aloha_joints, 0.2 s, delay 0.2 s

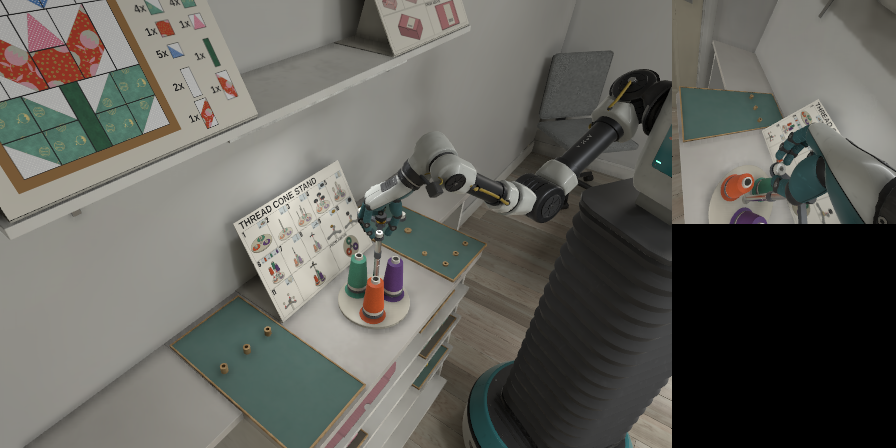R joints 48 -8 73 -19 -86 17, 649 -199 301, 0 0 -100, 95 -31 0, 22, tips 15 28 124, 24 65 125, 6 65 125, -10 41 65, -21 39 59. Torso joints 458. Base. Camera 1026 529 941, -28 -75 -61, -94 34 1
[0.839, -0.142, 1.280, -0.327, -1.507, 0.303, 0.22, 0.015, 0.028, 0.124, 0.024, 0.065, 0.125, 0.006, 0.065, 0.125, -0.010, 0.041, 0.065, -0.021, 0.039, 0.059, 0.458, 0.000, 0.000, 0.000]

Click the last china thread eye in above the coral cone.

[0.789, -0.165, 1.486, -0.352, -1.652, 0.249, 0.23, 0.015, 0.028, 0.124, 0.024, 0.064, 0.125, 0.007, 0.066, 0.125, -0.010, 0.041, 0.065, -0.021, 0.039, 0.059, 0.458, 0.000, 0.000, 0.000]
